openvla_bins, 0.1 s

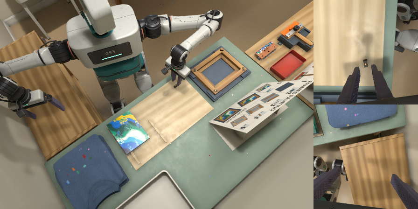R -523 36 900, 5 37 93, -96 29 -6, 128. L 113 -134 1072, 5 37 93, -72 -63 29, 29. Base. Camera 1027, -5 -37 -93

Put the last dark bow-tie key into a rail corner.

128 128 128 128 128 128 255 128 129 130 128 128 129 58 128 128 128
